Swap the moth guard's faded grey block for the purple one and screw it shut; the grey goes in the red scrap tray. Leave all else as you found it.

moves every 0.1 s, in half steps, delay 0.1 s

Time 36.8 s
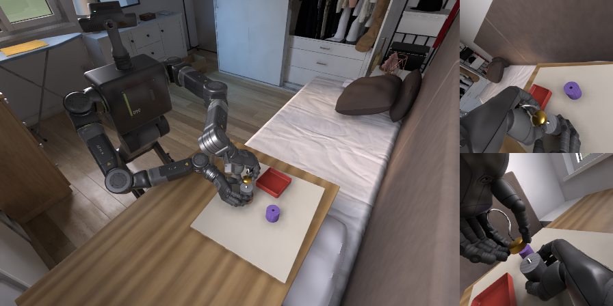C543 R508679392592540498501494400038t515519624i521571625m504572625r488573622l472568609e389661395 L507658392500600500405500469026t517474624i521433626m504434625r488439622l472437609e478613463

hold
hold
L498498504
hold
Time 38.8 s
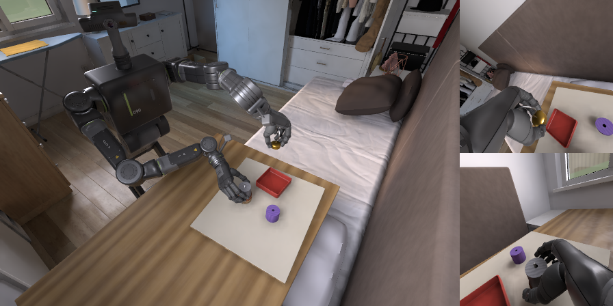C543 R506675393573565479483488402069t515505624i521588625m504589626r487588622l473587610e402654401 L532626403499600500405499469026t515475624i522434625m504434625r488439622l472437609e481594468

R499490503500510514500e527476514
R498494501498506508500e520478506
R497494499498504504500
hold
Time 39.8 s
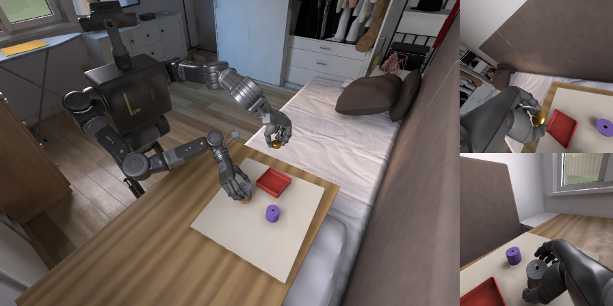C543 R506674393566570475479485403069t515505624i521588625m504589626r487588622l473587610e406650403 L532626403500600500405499469026t516475624i522434625m504434625r488439622l472437609e481594468

hold
hold
hold
hold
R497498502e503490493
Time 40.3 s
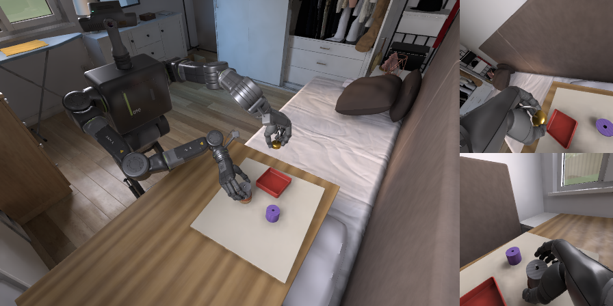C543 R506674393566570475479485403069t515505624i521588625m504589626r487588622l473587610e406650402 L532626403500600500405499469026t516475624i522433625m504434625r488439622l472437609e480594468

R495498503
R492498503 L497496502
R492498503501500502500
R493498504
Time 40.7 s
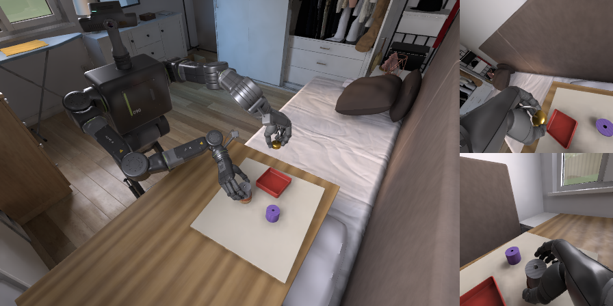C543 R505674393566571475479485403069t515505624i521588625m504589626r487588622l473587610e406649401 L532626403500600500405499469026t516475624i522433625m504434625r488439622l472437609e480594468

hold
Lt501482495
hold
hold
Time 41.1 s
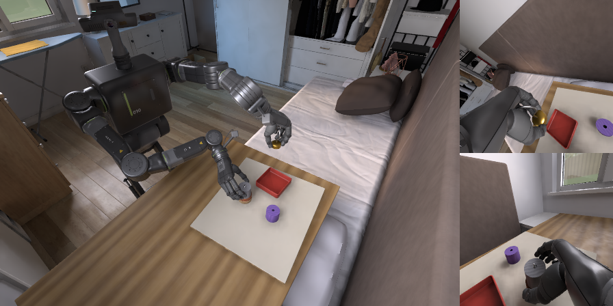C543 R505674394566571475479486403069t515505624i521588625m504589626r487588622l473587610e406649401 L532626403500600500405499469026t516475624i522433625m504434625r488439622l472437609e480594468

Rt500506500i500494500m500495500r500495500l499498499
Rt500511500i500489500m500489500r500489500l499492499
Rt500512500i500488500m500488500r500488500l500491499
Rt500511500i500489500m500488500r500489500l500491500
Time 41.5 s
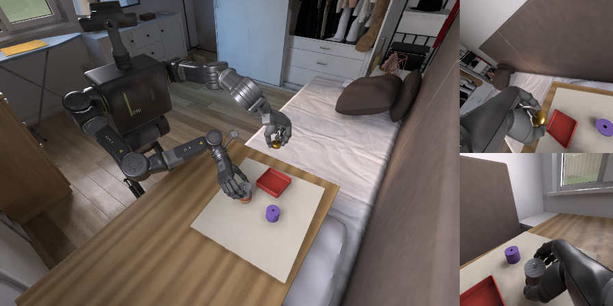C543 R505674394566571475479486403049t515514624i521578625m504579626r487579622l472580609e406649401 L532626403500600500405499469026t515475624i522433625m504434625r488439622l472437609e480594468

Rt500504500i500495500m500494500r500495500
Rt500499500i500499500m500499500r500495500l500495500
Rt501505499i500497499m500499499
Rt501511498i500495499m500498499
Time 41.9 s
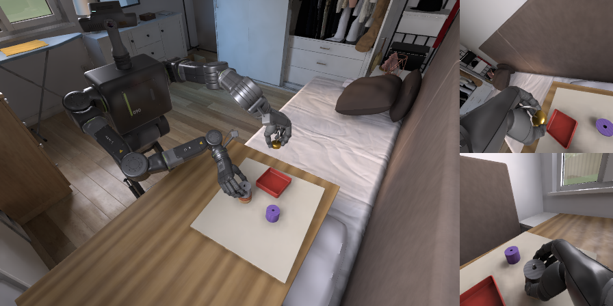C543 R505674394566571475479486403044t515516625i521576625m504575626r487571622l473573609e406649401 L532626403500600500405500469026t515475624i522433625m504434625r488439622l472437609e480594468

Rt501514498i500493499m500497499
hold
R497492499t500514498i500490499m500494499r500497500l500497500
R497486499m500493499
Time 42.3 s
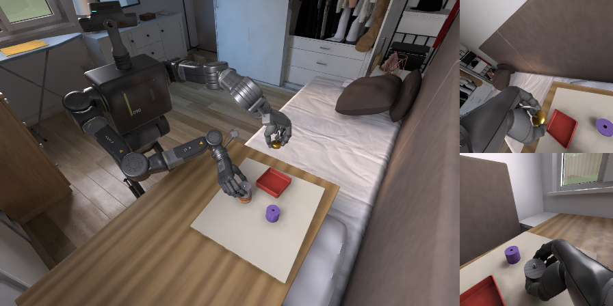C543 R505674394566571475479486403041t515519624i521575625m504575626r487570622l473572609e406649401 L532626403500600500405499469026t515475624i522433625m504434625r488439622l472437609e480594468

R497474499
R498462501
R498450501
R498442501e509472492
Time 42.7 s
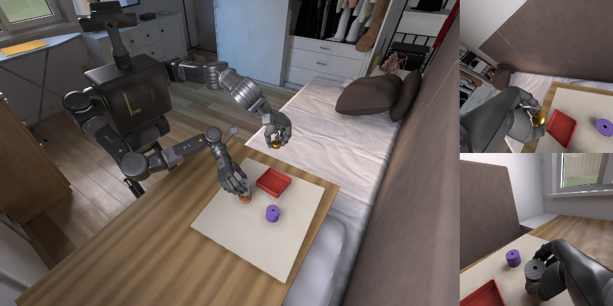C543 R505667393566571475479486403041t515518624i522574626m504574626r487568622l473570609e407647400 L532626403500600500405499469026t515475624i522433625m504434625r488439622l472437609e481594468

R499442503e509470492
R505446504499496498500e509474492
R511462510500488500500
R523476514500480500500
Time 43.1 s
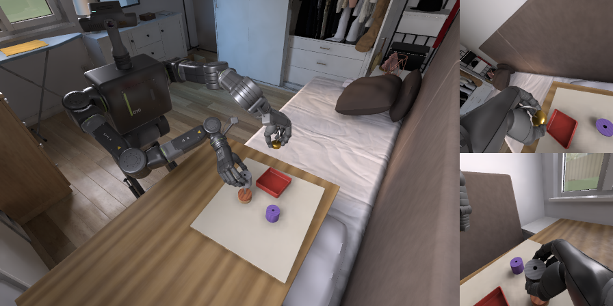C543 R506658394567571476481485403041t515518624i522574626m504574626r487568622l473570609e408643399 L532626403500600500405499469026t515475624i522433625m504434625r488439622l472437609e481594468

R532492518500474500500
R541504524499468498500
R545512526499464498500
R548516527500462500500
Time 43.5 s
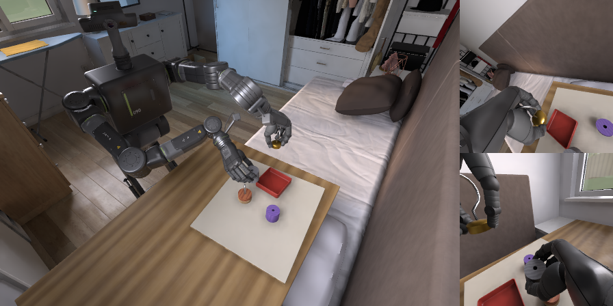C543 R515658399570571492503485401041t515518624i522574626m504574626r487568622l473570609e408641399 L532626403500600500405499469026t515475624i522433625m504434625r488439622l472437609e481594468

R548516527500462500500e503492501
R549514529500460500500e504486500
R549514529499460498500e510474496
R549516529501462497500e514462496
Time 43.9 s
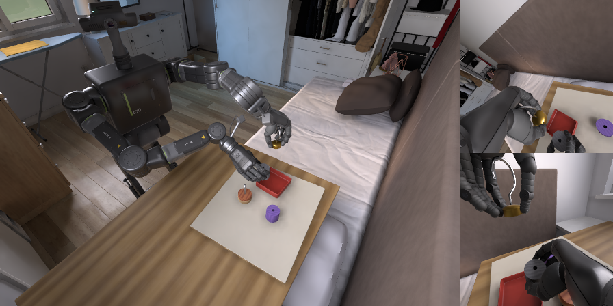C543 R525661406569571511530485406041t515518624i522574626m504574626r487568622l473570609e409639399 L532626403500600500405500469026t515475624i522433625m504434625r488439622l472437609e481594468

R548516527502462499500e518456503
R548516527500462500500e523460514
R540518522500468500500e525474522
R532522518500474500500
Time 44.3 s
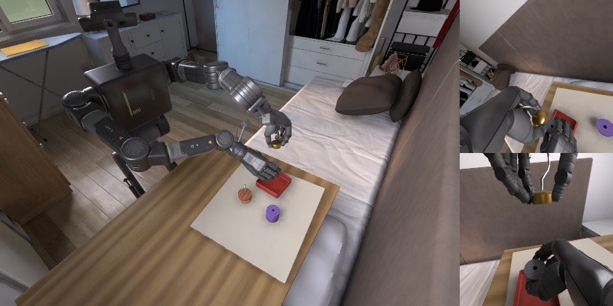C543 R535666412565571528553485417041t515518624i522574626m504574626r487568622l473570609e414631401 L532626403500600500405500469026t515475624i522433625m504434625r488439622l472437609e481594468

R521520511500482500500
R510516508500490500500
R502510503
hold
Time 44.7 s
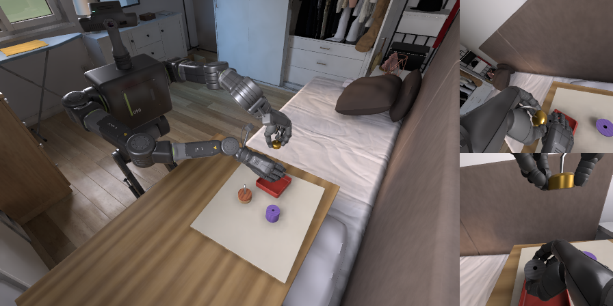C543 R539669413562571534560485421041t515518624i522574626m504574626r487568622l473570609e416631404 L532626403500600500405499469026t515475624i522433625m504434625r488439622l472437609e481594468

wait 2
R496498500
hold
R497504499499500503500
R497510499500500507500
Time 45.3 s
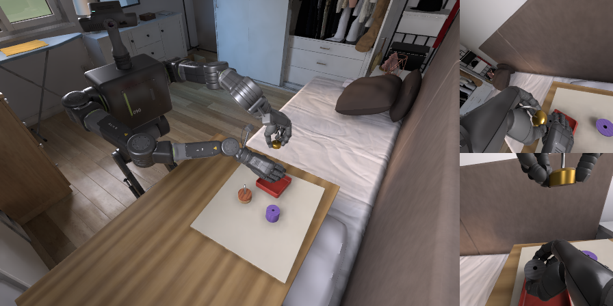C543 R538670413561572534560486421041t515518624i522574626m504574626r487568622l473570609e416632405 L532626403500600500405499469026t515475624i522433625m504434625r488439622l472437609e481594468

R498522501501500509500t501515497i498492498
R498532501501498509500
R498536501
R497530499501500502500
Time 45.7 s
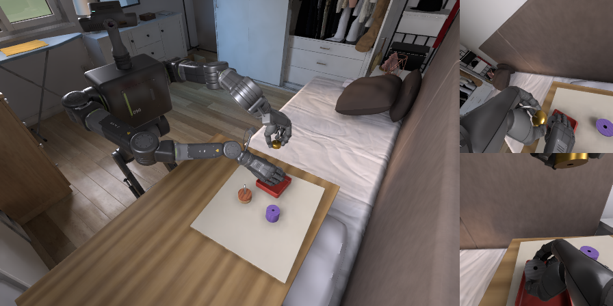C543 R539676413557575535561489422041t515518624i520574625m504574626r487568622l473570609e418632407 L532626403500600500405499469026t515475624i522433625m504434625r488439622l472437609e481594468

R497520502
R497510502
hold
hold
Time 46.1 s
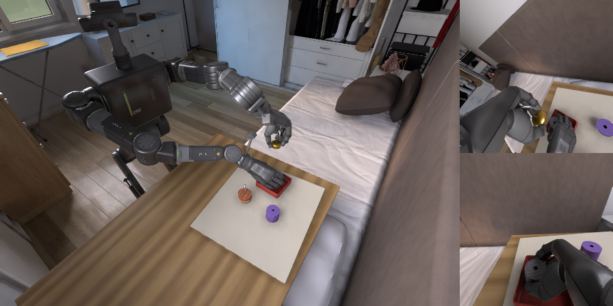C543 R539680413557575535561490422041t515518624i520574625m504574626r487568622l473570609e418634409 L532626403500600500405499469026t515475624i522433625m504434625r488439622l472437609e481594468

hold
R496498500
Rt500511498i500494499m501496499
Rt500504500i500498500m500499500
Rt500499500i500501500m500501500r500501500l500501500
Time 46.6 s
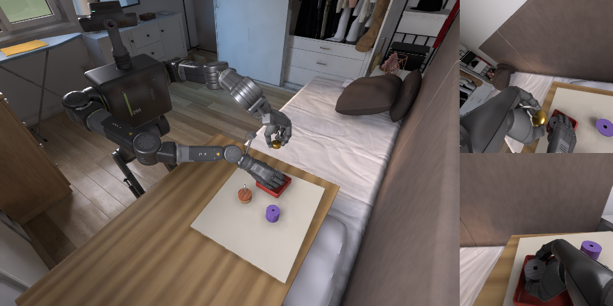C543 R539680413557575535561490422041t515518624i520574625m504574626r487568622l473570609e418635409 L532626403500600500405499469026t515475624i522433625m504434625r488439622l472437609e481594468

Rt500499500i500501500m500501500r500502500l500502500
Rt500499500i500502500m500502500r500503500l500503500
Rt500498500i500502500m500503500r500503500l500503500
Rt500495500i500505500m500506500r500507500l500507500
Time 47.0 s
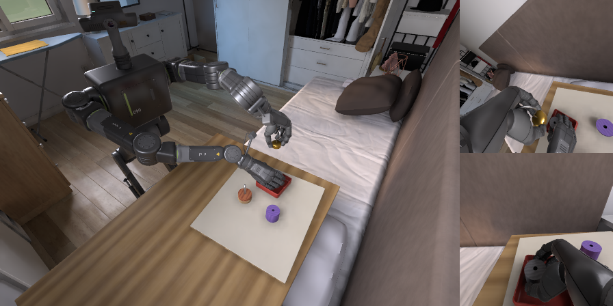C543 R539680413557575535561490422046t515515624i520576625m504577626r487571622l473573609e418635409 L532626403500600500405499469026t515475624i522433625m504434625r488439622l472437609e481594468

Rt500493500i500508500m500508500r500513500l500512500
Rm500506499r500512500
hold
Rt500499500l500503500
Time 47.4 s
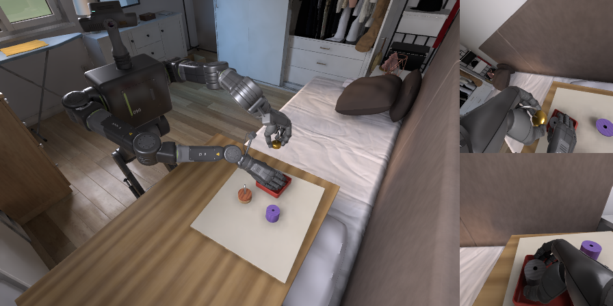C543 R539680413557575535561490422060t515509625i520584625m504584625r487584622l472584609e418635409 L532626403500600500405499469026t515475624i522433625m504434625r488439622l472437609e481594468

Lt500483495i498513496m501505498
R496496500l500502500
R496488500t500501500
R494478499
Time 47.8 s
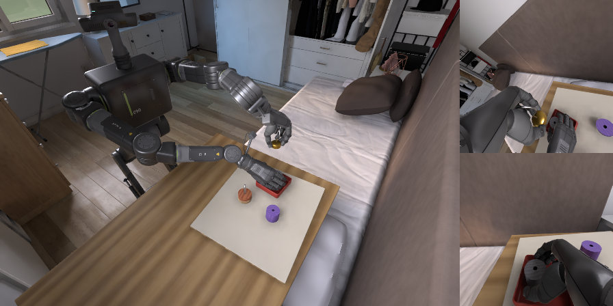C543 R538680413557575535561490422061t515509624i520584625m504585625r487585622l472587609e418634409 L532626403500600500405499469026t514475624i520433625m504434625r488439622l472437609e481594468

R491462496e494478480
R487450494e492472472
R483442487500502500500e488470465
R478442481502504499500
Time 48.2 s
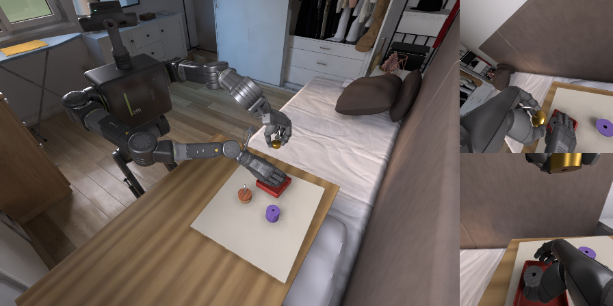C543 R537671412557575534561490421060t515509624i520584625m504585625r487585622l472587609e416630403 L532626403500600499405499469026t514475624i520434625m504434625r488439622l472437609e481594468

R471450461502508499500
R465464444503512498500
R458478425504516495500
R454490416506520494500e456504452
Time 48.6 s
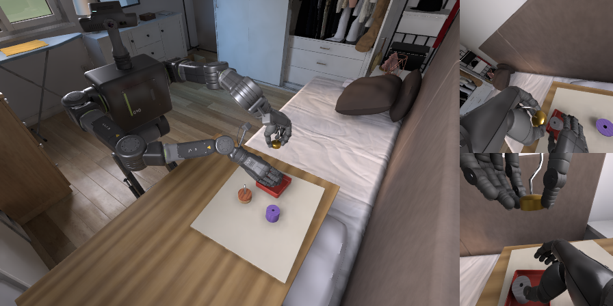C543 R530663401561573531554490416060t515509624i520584625m504585625r487585622l472587609e409628394 L532626403500600499405499469026t514475624i520434625m504434625r488439622l472437609e481594468

R453496409506522494500e455504455
R453496409506522494500e456506459 Lt502482495i500513496
R450496409507522496500e455508462
R453498414507520496500e459508469
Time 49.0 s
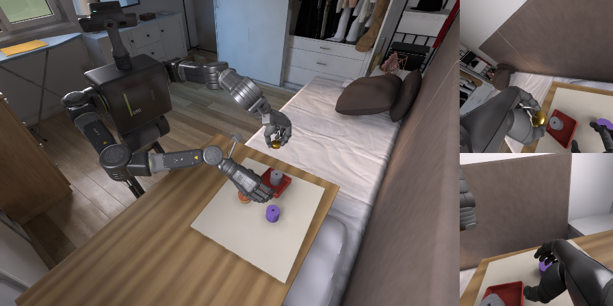C543 R521662382568569524539493408060t515509624i520584625m504585625r487585622l472587609e400629384 L532626403500600500405499469026t514475624i521434625m504434625r488439622l472437609e481594468

R465506425505518497500e469510481
R478516446504514495500e486514492
R493526467502510496500
R502532485
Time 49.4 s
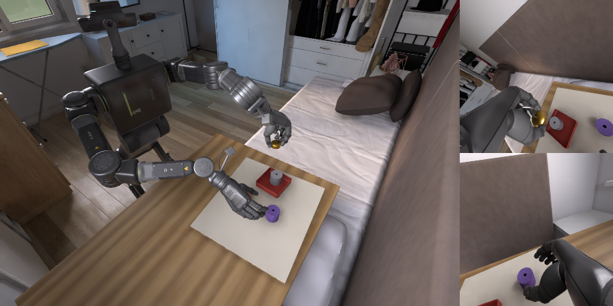C543 R516666369572566519529495405060t515509624i520584625m504585625r487585622l472587609e395631382 L532626402500600500405500469026t514475624i521434625m504434625r488439622l472437609e481594468

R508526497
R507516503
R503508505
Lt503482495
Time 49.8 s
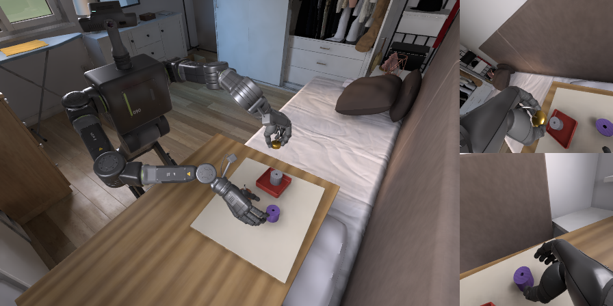C543 R518670368572566518529495404060t515509624i520584625m504585625r487585622l472587609e397634384 L532626403500600500405500469026t514475624i521434625m504434625r488439622l472437609e481594468

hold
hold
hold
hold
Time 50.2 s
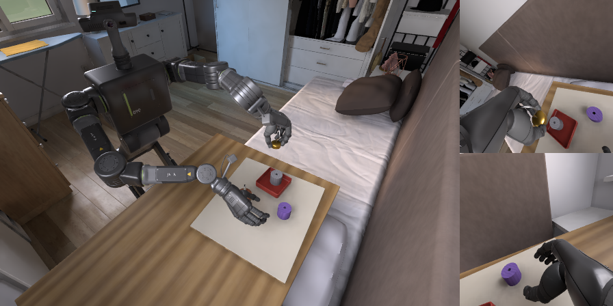C543 R518670368573566518529495404060t515509624i520584625m504585625r487585622l472587609e397634384 L532626403500600500405500469026t515475624i521434625m504434625r488439622l472437609e481594468

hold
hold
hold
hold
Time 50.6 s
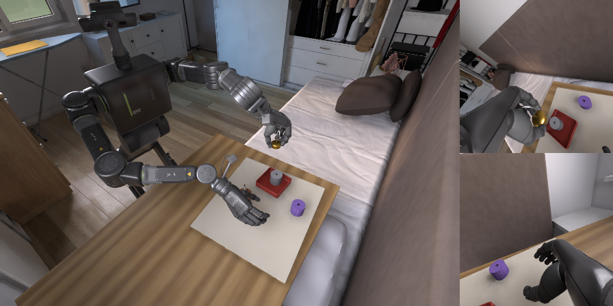C543 R518670368573566518529495404060t515509624i520584625m504585625r487585622l472587609e397634384 L532626403500600500405500469026t515475624i521434625m504434625r488439622l472437609e481594468

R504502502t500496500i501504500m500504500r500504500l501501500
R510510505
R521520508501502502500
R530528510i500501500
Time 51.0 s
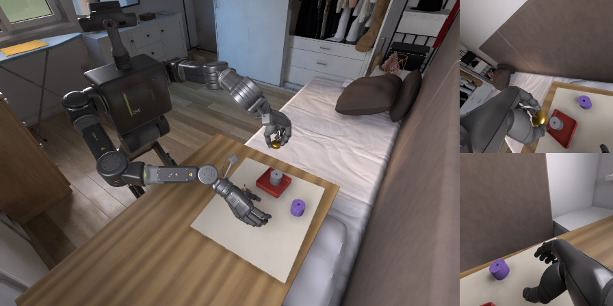C543 R520673369572567518529495404067t515506625i521588625m504588625r487588622l473588609e400635387 L532626402500600500405500469026t515475624i521434625m504434625r488439622l472437609e481594468

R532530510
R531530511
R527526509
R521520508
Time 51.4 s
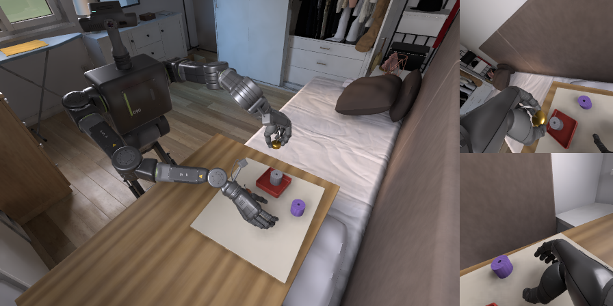C543 R527679371572567518528495404068t515505625i521588625m504588625r487588622l473588609e408637395 L532626403500600500405500469026t515475624i521434625m504434625r488439622l472437609e481594468

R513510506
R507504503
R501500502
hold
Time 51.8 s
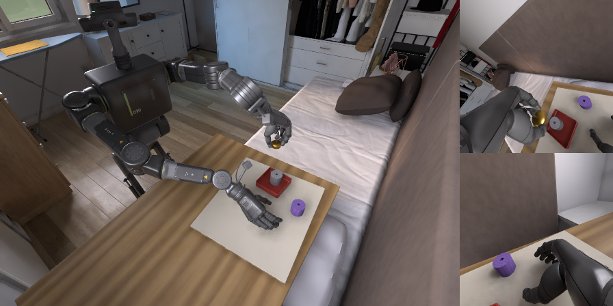C543 R530681371572567518528495404068t515505625i521588625m504588625r487588622l473588609e411637400 L532626403500600500405500469026t515475624i521434625m504434625r488439622l472437609e481594468

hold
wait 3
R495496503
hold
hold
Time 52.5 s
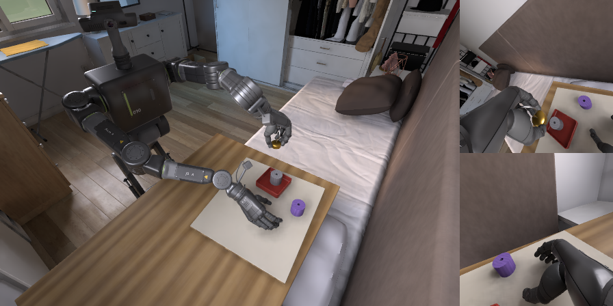C543 R530681371572567518528495404068t515505625i521588625m504588625r487588622l473588609e411637399 L532626403500600500405499469026t515475624i521434625m504434625r488439622l472437609e481594468

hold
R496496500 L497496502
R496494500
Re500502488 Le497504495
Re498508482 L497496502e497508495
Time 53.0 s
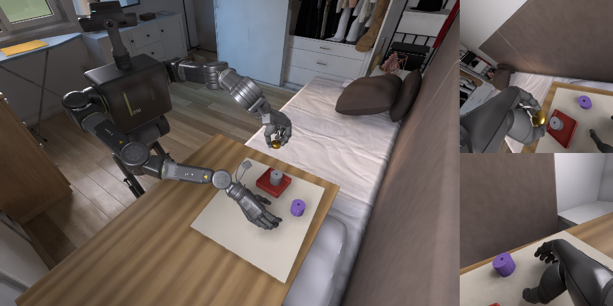C543 R529681371572567518528495404068t515505625i521588625m504588625r487588622l473588609e410637398 L532626403500600500405499469026t515475624i521434625m504434625r488439622l472437609e480594468

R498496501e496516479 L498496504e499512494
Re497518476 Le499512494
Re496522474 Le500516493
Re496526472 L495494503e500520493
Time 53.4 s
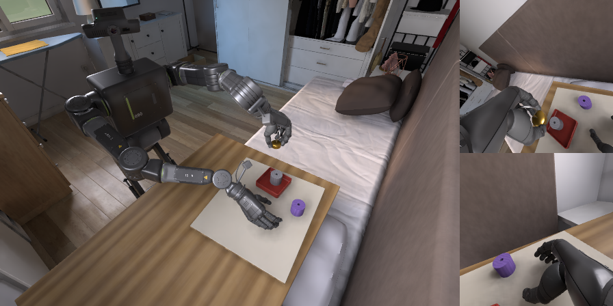C543 R529681371572567518528495404068t515505625i521588625m504588625r487588622l473588609e409641393 L532626403500600500405499469026t516475624i521434625m504434625r488439622l472437609e481597468

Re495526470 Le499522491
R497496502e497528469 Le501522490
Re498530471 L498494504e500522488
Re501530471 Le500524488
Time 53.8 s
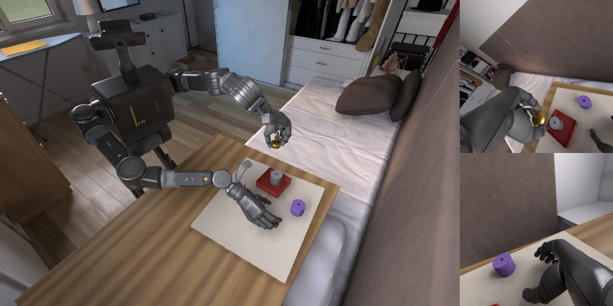C543 R529681371572567518528495404068t515505625i521588625m504588625r487588622l473588609e408647386 L532626403500600500405500469026t516475624i521434625m504434625r488439622l472437609e482601467

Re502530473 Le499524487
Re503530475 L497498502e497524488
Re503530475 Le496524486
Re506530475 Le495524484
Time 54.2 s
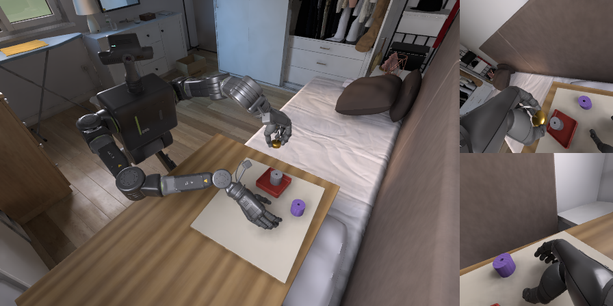C543 R529681371572567518528495404068t515505625i521588625m504588625r487588622l473588609e408651382 L532625403500600499405499469026t516475624i521434625m504434625r488439622l472437609e482605465

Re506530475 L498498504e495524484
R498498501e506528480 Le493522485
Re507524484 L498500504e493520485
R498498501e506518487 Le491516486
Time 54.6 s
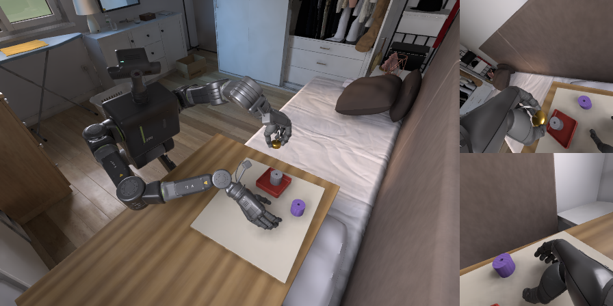C543 R529681371572567518528495404068t515505625i521588625m504588625r487588622l473588609e409658376 L532626403499600500405499469026t516475624i521434625m504434625r488439622l472437609e482610463

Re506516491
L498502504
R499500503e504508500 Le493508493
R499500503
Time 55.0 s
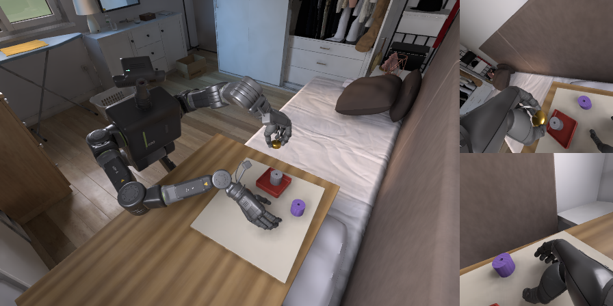C543 R529681371572567518528495404068t515505625i521588625m504588625r487588622l473588609e410660374 L532625402500600499405500469026t516475624i521434625m504434625r488439622l472437609e482612462

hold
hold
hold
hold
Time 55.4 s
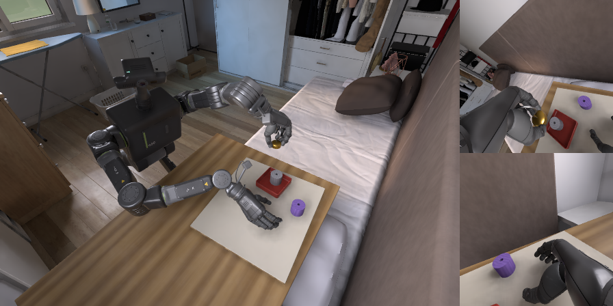C543 R529681371572567518528495404068t515505625i521588625m504588625r487588622l473588609e410661374 L532626403500600499405500469026t516475624i521434625m504434625r488439622l472437609e482612462

R508496505498498501500 L500500504500502500500
R520488506498496501500 L507500507
R540478508500492500500 L515500512500504500500
R557474512500490500500 L523500514500506500500
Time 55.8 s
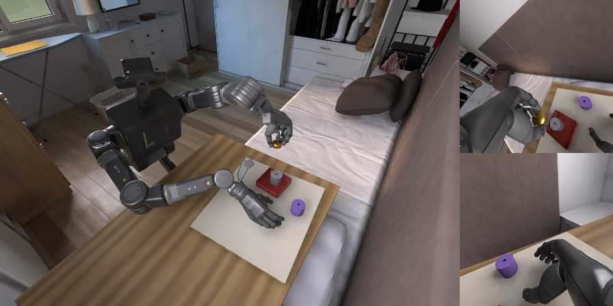C543 R534679372571567520531495405068t515505625i521588625m504588625r487588622l473588609e413659377 L534626403500600500404500470026t516475624i521434625m504434625r488439622l472437609e483612462

R563476514499490498500 L531500516500510500500
R560484517499492498500e557472561 L536500520500512500500
R553502514e552474564 L540498522500512500500
R543512513500498500500 L539498520500512500500
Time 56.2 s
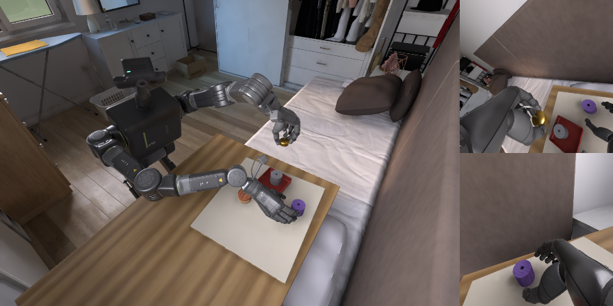C543 R547677375570567524537495407068t515505625i521588625m504588625r487588622l473588609e424653388 L541626407499600500402499478026t516475624i521434625m504434625r488439622l472437609e487612466

R531522511 L532498518501510497500
R524522511 L526498515501508497500
R514516508 L516498511500506500500
R506508506 L509498506
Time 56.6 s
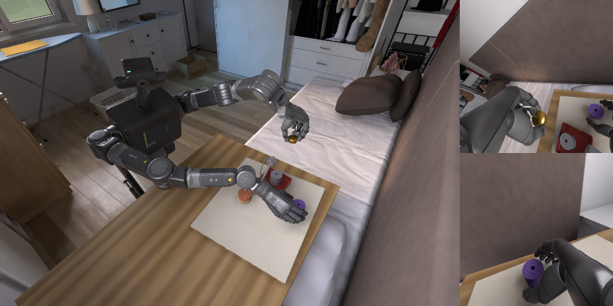C543 R553681377570567525537495407068t515505625i521588625m504588625r487588622l473588609e431654399 L548626409500600500401500484026t516475624i521434625m504434625r488439622l472437609e489613468

R498502501 L500498504499502498500
R496500500499500498500
hold
hold
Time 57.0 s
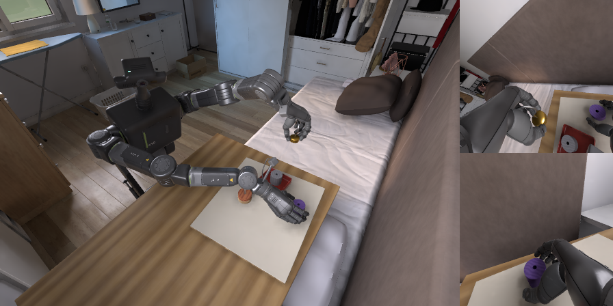C543 R553682377570567524537495407068t515505625i521588625m504588625r487588622l473588609e432654400 L549626410500600500401500485026t516475624i521434625m504434625r488439622l472437609e490613469

L496498500
hold
R494496501
hold
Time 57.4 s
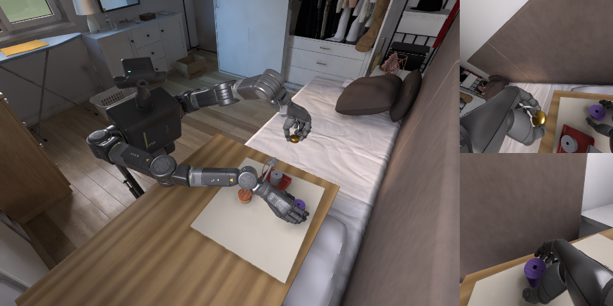C543 R553682377570567524537495407068t515505625i521588625m504588625r487588622l473588609e432654400 L549626410500600500401500485026t516475624i521434625m504434625r488439622l472437609e489613468

hold
hold
R493498500 L493500504
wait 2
R494496501
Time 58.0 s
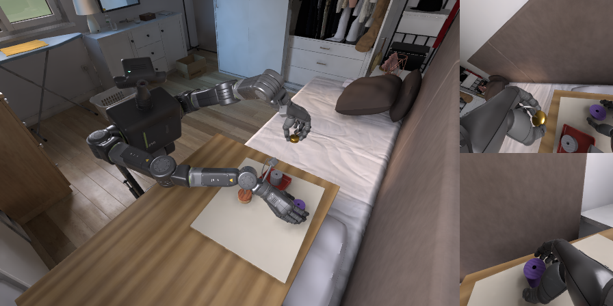C543 R553682377570567524537495407068t515505625i521588625m504588625r487588622l473588609e431654400 L549626410500600500401500485026t516475624i521434625m504434625r488439622l472437609e490613469

hold
hold
Rt500505500i500494500m500494500r500495500l499494500
Rt500511500i500489500m500489500r500490500l499489500
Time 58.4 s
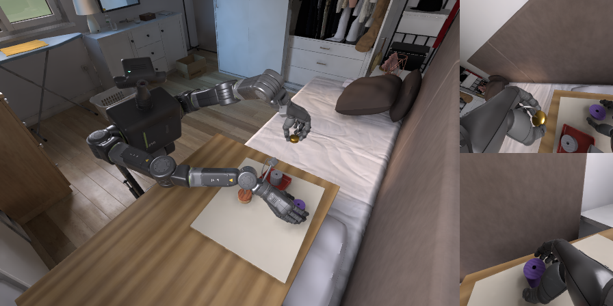C543 R553682377570567524537495407066t515506625i521587625m504587625r487587622l473586609e431654400 L549626410500600500401500485026t516475624i521434625m504434625r488439622l472437609e490613469

Rt500511500i500488500m500488500r500489500l499489500
Rt500511500i500489500m500489500r500488500l500496500
Rt500508500i500495500m500495500r500495500l500496500
Rt500499500i500499500m501500500r500495499l500496500
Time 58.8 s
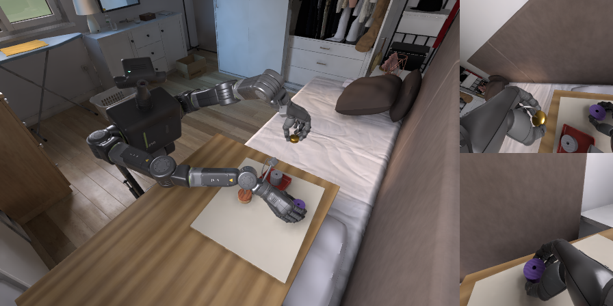C543 R553682377570567524537495407042t515517625i521574626m504575625r487574622l472576609e431654400 L549626410500600500401500485026t516475624i521434625m504434625r488439622l472437609e490613469

Rt501504499i500498499m500499499r500496500l500496500
Rt501510498i500495499m500497499r500497500
Rt501514498i499493499
Rt501512498
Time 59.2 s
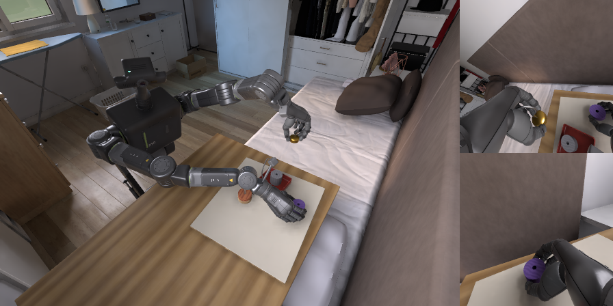C543 R553682377570567524537495407041t515518624i521574625m504575625r487571622l472572609e431654400 L549626410500600500401500485026t516475624i521434625m504434625r488439622l472437609e490613469

R494494501t501514498i500491499m500494499r500497500l500497500
R494486501r500497499
R494470501i500490498
R492452503t500514497i499491498
